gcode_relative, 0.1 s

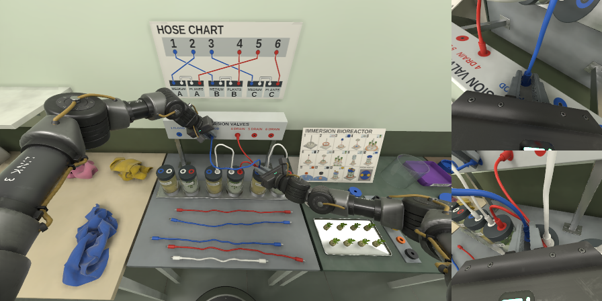R 614 -153 186, 78 49 -39, 53 -85 0, 12. L 736 66 279, 38 -44 -82, 2 88 -47, 21. Base. Head 0 45. Camera 127 1 784, 71 0 -70, 0 -100 0

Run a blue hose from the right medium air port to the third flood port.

T1 G91 G1 X0.0 Y0.0 Z-6.8 A-0.5 B0.5 C0.0 S0.4
T2 G91 G1 X0.0 Y0.0 Z0.0 A0.0 B0.0 C0.0 S20.9
